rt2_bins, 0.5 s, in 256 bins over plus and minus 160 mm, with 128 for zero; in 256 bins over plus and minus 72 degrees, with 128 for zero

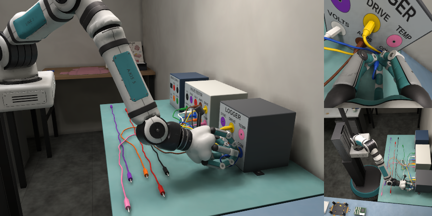R 638 -446 55, 93 -9 -36, -21 -93 -29, 5, tips 0 -9 143, 8 -3 142, 6 7 143, -4 13 143, -11 -6 143. Base. Camera 218 -1003 393, 33 90 -29, 94 -35 -1

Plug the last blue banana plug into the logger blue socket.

0 137 127 129 127 118 128 212 128 128 128 128 128 128 128 128 128 128 128 128 128 128 128 128 128 128
